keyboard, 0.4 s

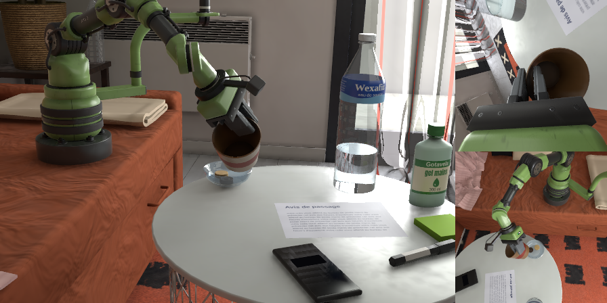R 38 273 1016, 58 75 30, -31 55 -77, 13. Camera 870, 0 31 95, 100 -1 0

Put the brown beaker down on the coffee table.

> d2 f12 s43 k15 q2 j3 x13
